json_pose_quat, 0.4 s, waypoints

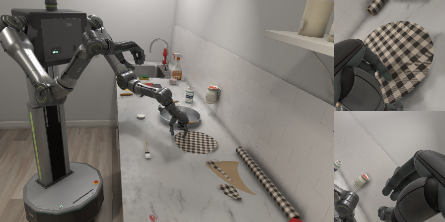R 690 -13 1365, 23 55 -80, 3 82 57, 20, tips 18 37 148, 25 75 149, 5 75 149, -15 75 145, -33 78 130. L 838 226 937, 0 0 -100, -95 -33 0, 28, tips 18 -24 148, 18 -88 149, 7 -51 88, -12 -47 78, -26 -47 71. Camera 1440 -909 1667, -48 78 -42, 83 55 8
{"right": {"position": [0.690, -0.013, 1.365], "rotation": [0.108, 0.048, 0.948, 0.297], "gripper": 0.020, "thumb": [0.018, 0.037, 0.148], "index": [0.025, 0.075, 0.149], "middle": [0.005, 0.075, 0.149], "ring": [-0.015, 0.075, 0.145], "little": [-0.033, 0.078, 0.130]}, "left": {"position": [0.838, 0.226, 0.937], "rotation": [0.002, 0.814, -0.580, -0.001], "gripper": 0.028, "thumb": [0.018, -0.024, 0.148], "index": [0.018, -0.088, 0.149], "middle": [0.007, -0.051, 0.088], "ring": [-0.012, -0.047, 0.078], "little": [-0.026, -0.047, 0.071]}}

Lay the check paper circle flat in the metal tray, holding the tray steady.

{"right": {"ring": [-0.015, 0.076, 0.145]}, "left": {"position": [0.837, 0.227, 0.928], "rotation": [0.003, 0.815, -0.580, 0.000], "thumb": [0.018, -0.023, 0.148], "middle": [0.007, -0.052, 0.089], "little": [-0.025, -0.046, 0.071]}}
